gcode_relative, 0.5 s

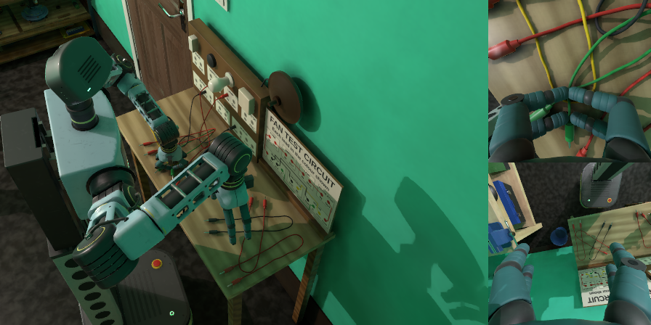R 315 -355 436, 0 0 -100, 0 100 0, 112, tips 19 -66 131, 19 66 131, -19 66 131, -19 -66 131. L 286 194 -5, 4 15 -99, 97 -26 0, 0, tips 19 5 110, 19 -7 111, -19 -9 108, -19 9 108. Base. Camera 103 -936 1382, 24 59 -77, 93 -37 2

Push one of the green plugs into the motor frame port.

T2 G91 G1 X0.2 Y-0.2 Z14.7
